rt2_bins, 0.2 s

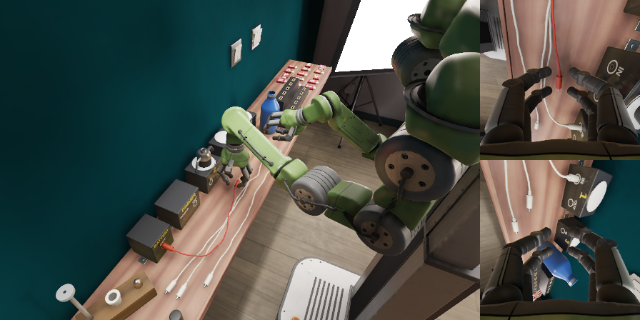R 444 -192 148, 67 -20 -71, 74 22 64, 25, tips 18 -21 147, 18 20 147, -18 21 147, -18 -21 147. L 502 13 51, 0 0 -100, 99 15 0, 26, tips 19 21 146, 18 -21 147, -18 -21 147, -18 21 147. Base. Camera 214 621 766, 30 -67 -68, -91 -42 2

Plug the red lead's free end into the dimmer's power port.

0 128 128 128 128 128 128 205 128 128 128 128 128 128 128 128 128 128 128 128 129 129 120 128 128 121 203 128 128 128 128 128 128 128 128 128 128 128 128 128 128 128
